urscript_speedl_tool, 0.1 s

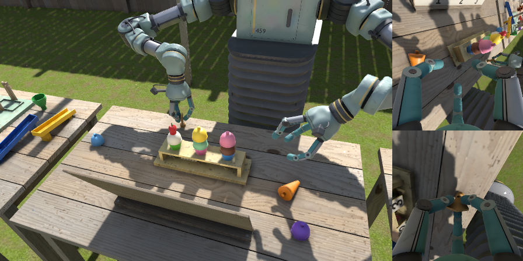R -112 686 860, -1 99 -14, 55 13 83, 16, tips 0 -17 146, 13 8 147, -13 8 147. L 207 572 573, -71 70 10, -69 -71 10, 63, tips 0 39 146, 34 -20 147, -34 -20 147. Base. Camera 732, -5 66 75, 100 8 0

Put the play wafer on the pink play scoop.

speedl(in_tool([0.000, 0.000, 0.000, 0.00, 0.00, 0.00]), a=5) # right
rq_move(243) # right
set_thumb([0.000, 0.012, 0.000]) # right
set_index([-0.014, -0.010, 0.000]) # right
set_middle([0.014, -0.010, 0.001]) # right
speedl(in_tool([0.000, 0.000, 0.000, 0.00, 0.00, 0.00]), a=5) # left
rq_move(143) # left
set_thumb([0.000, 0.000, 0.000]) # left
set_index([0.000, 0.000, 0.000]) # left
set_middle([0.000, 0.000, 0.000]) # left
set_base([0.000, 0.000, 0.00])
